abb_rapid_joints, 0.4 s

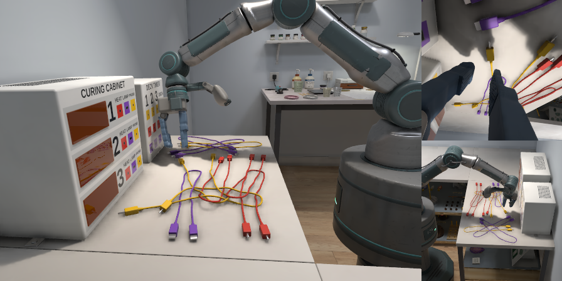R joints -17 45 74 22 72 -108, 605 268 65, -25 30 -92, -89 -44 10, 31. Torso joints 38. Base. Camera 164 904 314, 45 -84 -30, -88 -47 -3
MoveAbsJ [-16.8,45.0,73.9,22.5,71.7,-107.6], vmax, fine, tool0;
g_MoveTo 30.8;
Set_torso [38.0];
Set_base [0.0,0.0,0.0];

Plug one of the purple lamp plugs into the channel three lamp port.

MoveAbsJ [-15.1,48.9,70.1,19.0,75.2,-117.0], vmax, fine, tool0;
Set_base [0.1,0.3,0.0];
